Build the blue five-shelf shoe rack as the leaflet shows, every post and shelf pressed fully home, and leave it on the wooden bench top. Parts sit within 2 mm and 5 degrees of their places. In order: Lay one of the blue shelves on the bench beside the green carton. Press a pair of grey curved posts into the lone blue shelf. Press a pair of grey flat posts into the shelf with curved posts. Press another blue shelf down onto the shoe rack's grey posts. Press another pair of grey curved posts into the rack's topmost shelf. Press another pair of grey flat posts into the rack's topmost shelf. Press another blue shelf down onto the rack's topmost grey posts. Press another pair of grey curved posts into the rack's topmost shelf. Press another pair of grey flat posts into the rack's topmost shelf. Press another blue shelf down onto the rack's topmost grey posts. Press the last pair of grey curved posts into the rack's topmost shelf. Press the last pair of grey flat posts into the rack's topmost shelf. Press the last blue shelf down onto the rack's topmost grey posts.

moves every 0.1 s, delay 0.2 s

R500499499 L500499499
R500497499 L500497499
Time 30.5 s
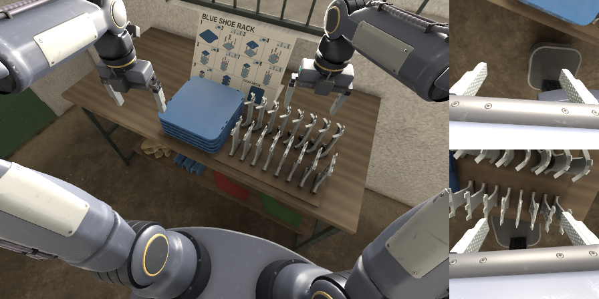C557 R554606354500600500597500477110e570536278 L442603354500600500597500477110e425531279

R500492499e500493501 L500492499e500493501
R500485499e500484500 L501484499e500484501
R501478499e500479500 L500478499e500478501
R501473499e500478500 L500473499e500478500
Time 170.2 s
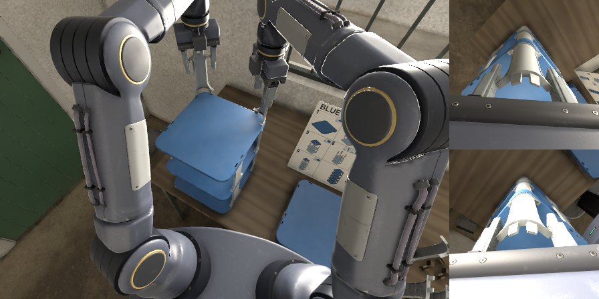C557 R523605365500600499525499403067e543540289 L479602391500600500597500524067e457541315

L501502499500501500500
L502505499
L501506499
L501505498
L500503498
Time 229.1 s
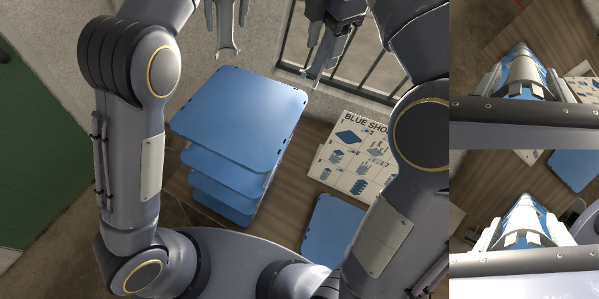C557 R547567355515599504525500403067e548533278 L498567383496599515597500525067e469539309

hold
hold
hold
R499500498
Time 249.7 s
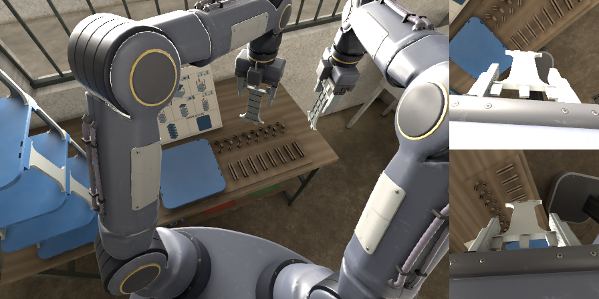C557 R563604360500600500498500400074e555534280 L515603364501600500596499473075e466534301

R475459466499516500500 L466458497500460500500
R471458465499516500500 L463459494499461501500
R468457463500515500500 L459457491499461501500
R465459462500513500500 L457459488500465500500
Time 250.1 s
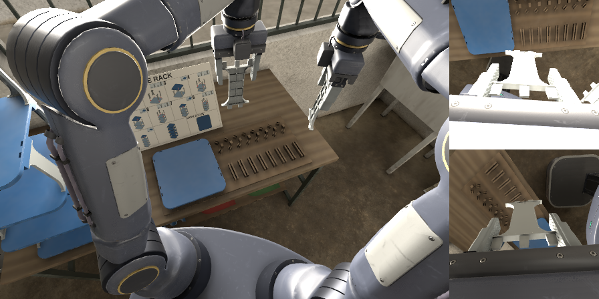C557 R553586346500600500475500403074e553528265 L501585363501600501595499532075e459531295

R461459461499513500500 L454459485500468500500
R459461462499511500500 L454461482500473500500
R460465465500509500500 L456464481500478501500
R468473472500506500500 L465473484500485501500
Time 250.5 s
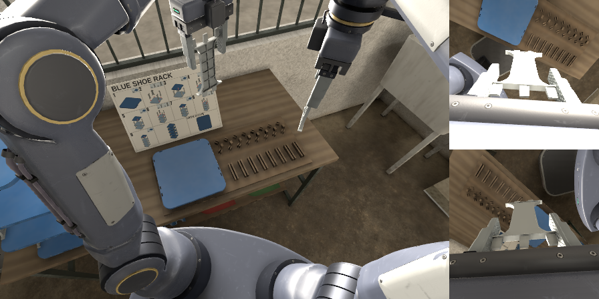C557 R538568330500600500456500410074e554526254 L482568358501600500568499574075e450528288

R477482480499503500500 L476482488500491500500
R488490490 L488491493500495500500
hold
hold
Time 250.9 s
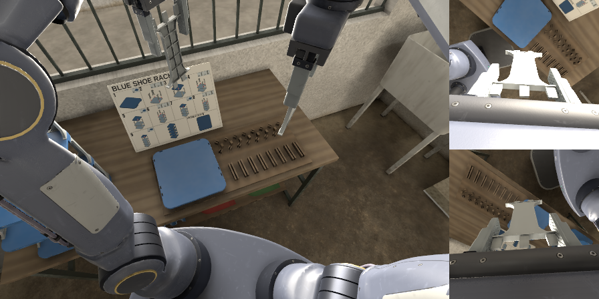C557 R526558320500600499449500414074e552526252 L469558353501600501551499586075e444528284

hold
R500500498 L500499498
hold
R500499499501501500500
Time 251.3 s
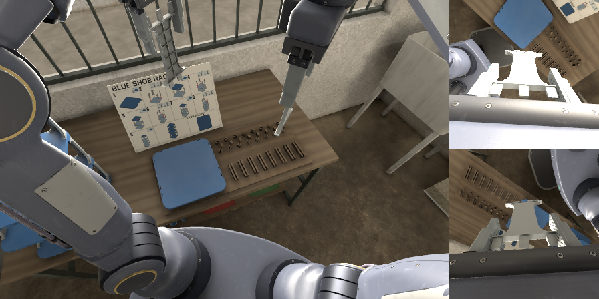C557 R525558320500600499450499414074e552526252 L469558353500600501550499586075e443528284

R500499499 L501499498
R500499499500500500500
hold
hold
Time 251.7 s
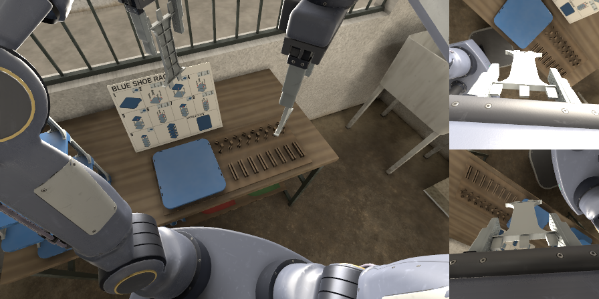C557 R525558320500600500449500414074e552526251 L469558352500600501551499586075e443528284

R500500498
B500501502
B500504509
B501510520
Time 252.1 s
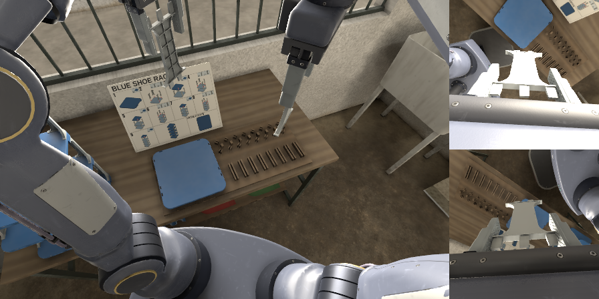C557 R525558320500600499449500414074e552526251 L469557352500600501551499586075e443528284

B501515532
B501520541
B500525551
B500528559
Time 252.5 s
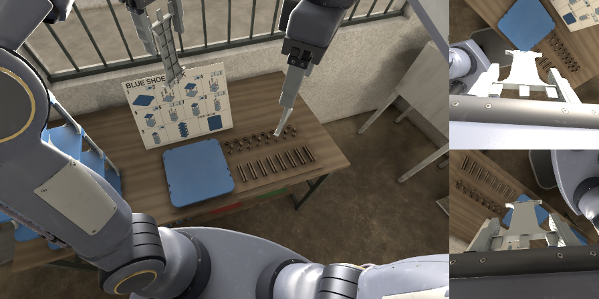C557 R525558320500600499449499414074e551526251 L469557352500600501551499586075e443528284

B500532567
B501534571
B501536576
B500537578
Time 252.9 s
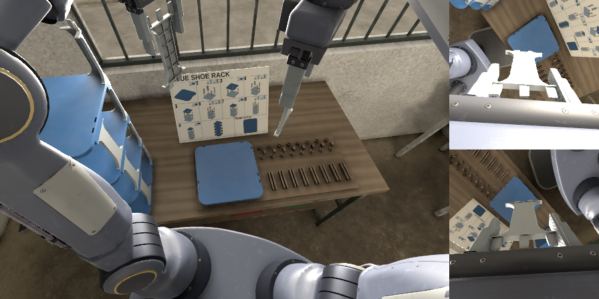C557 R525558320500600499449499414074e552526251 L469557352500600501551499586075e443528284

B500539581
B500539582
B500538581
B500536575
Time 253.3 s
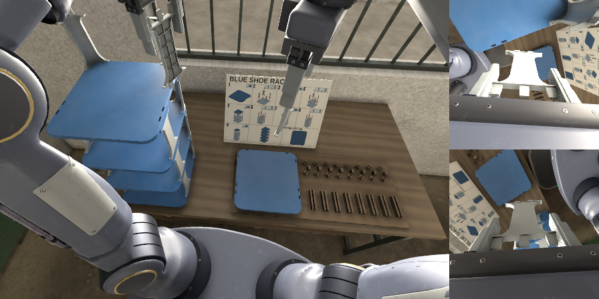C557 R525558320500600499449500414074e552526251 L469557352500600501551499586075e443528283

L502499498500500501500 B500534571
L501499498 B500532566
B500527557
B501524550
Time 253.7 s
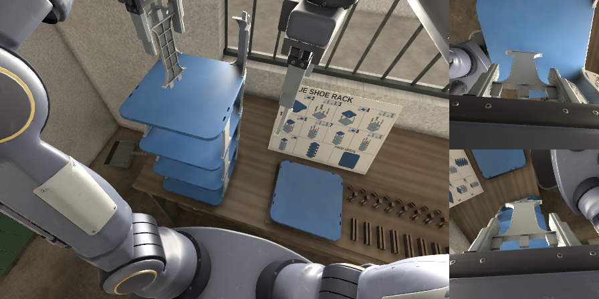C557 R525558320500600499449500414074e552526251 L469558352500600500551500586075e444528283

B501519540
B501515531
B500509520
B500504508
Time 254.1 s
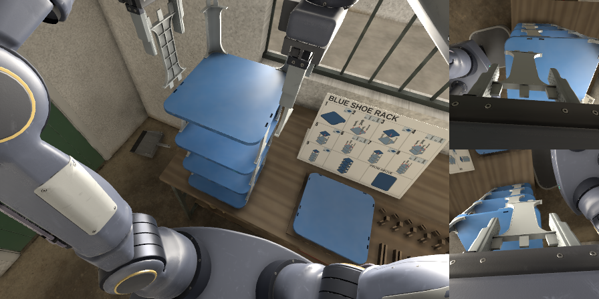C557 R525558320500600499449500414074e553526251 L469558352500600500551500586075e445528284

hold
hold
hold
hold
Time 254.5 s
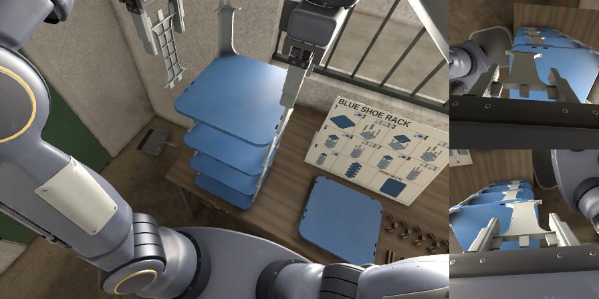C557 R525558320500600499449500414074e552526251 L469557352500600500551500586075e444528284

hold
hold
R504502512500499500500 L503502510500499500500
R508505526500498500500 L506505522
R510508532 L508508530500499500500
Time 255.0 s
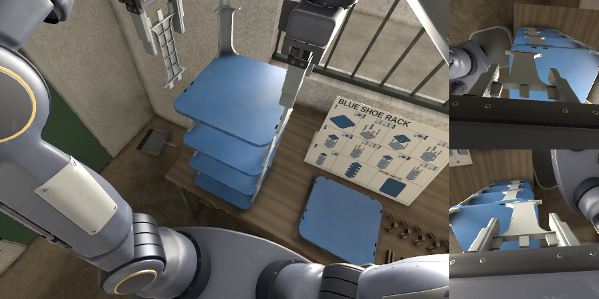C557 R525558320500600499449500414074e551526253 L469557353500600500551500586075e445528285

R508507528 L507507527
R505503515 L504503515501499500500
R501500503
R500499497
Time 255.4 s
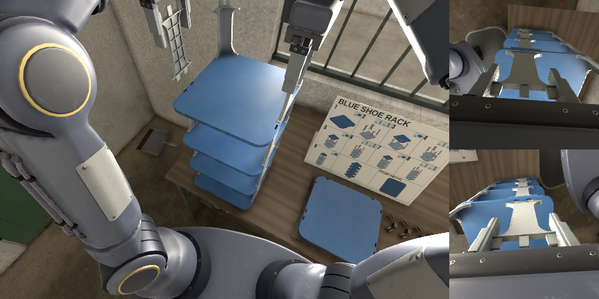C557 R529561333500600499451499413074e546528261 L472561364500600500549500587075e453530293

hold
hold
L501500500
hold
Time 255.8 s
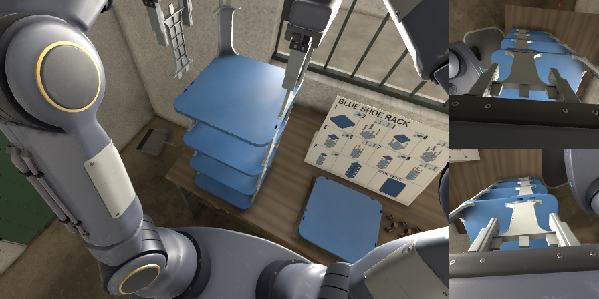C557 R529561333500600499451500413074e547528261 L472560364500600501549499587075e453530293

R501500499
hold
hold
hold
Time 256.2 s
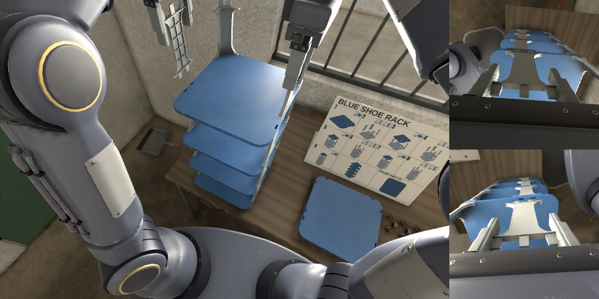C557 R529561333500600499451499413074e547528261 L472561365500600501549499587075e453530293

R498502496 L504502493
R496505494 L507505489
R496507494 L506507489
R498508496 L504508494
R499506498 L502506497
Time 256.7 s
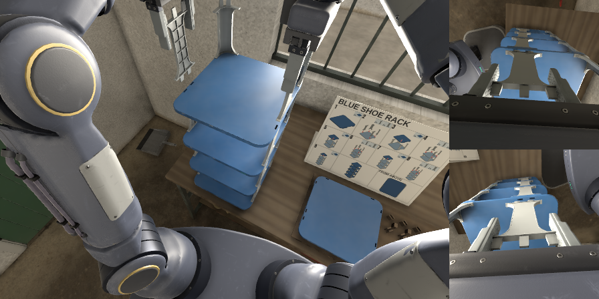C557 R528563332500600499451500413074e547527260 L474563362500600501549499587075e451529290

R500502499
hold
L500499499
hold
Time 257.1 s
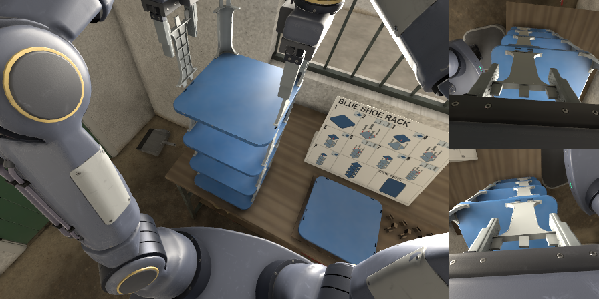C557 R528565331500600499451499413074e548527259 L474564361500600501549499587075e450529290

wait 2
L500500499
hold
L500499499
L500499499
hold
R500503499 L500502499
R500508499 L500508499
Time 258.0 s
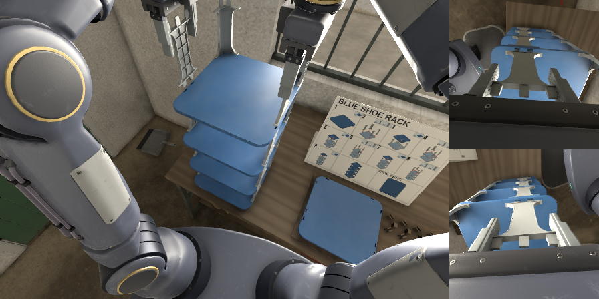C557 R528565331500600499451499413074e548527259 L474565362500600501549499587075e451529290

R500510498 L500510499
R500508498 L500508498
R500505498 L500505498
R500502499
